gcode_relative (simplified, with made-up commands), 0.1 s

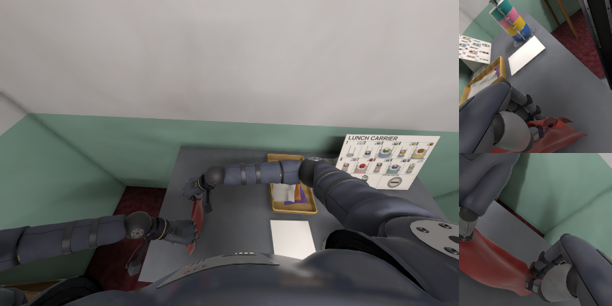R 369 98 124, 0 -4 -100, 20 98 -4, 0, tips 14 38 125, 20 53 126, 4 50 125, -12 47 122, -27 49 110. L 212 128 115, -2 -8 -100, 20 98 -8, 0, tips 16 -40 123, 22 -55 125, 4 -49 126, -13 -47 122, -27 -49 109. Base. Head -9 54. Camera 122 -11 785, 58 -9 -81, -15 -99 0

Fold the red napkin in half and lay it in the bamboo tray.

T1 G91 G1 X-0.7 Y-1.6 Z-2.1 A-1.1 B0.2 C-0.3 S0.0
T2 G91 G1 X-1.2 Y-3.4 Z-2.9 A-0.8 B0.3 C0.2 S0.0
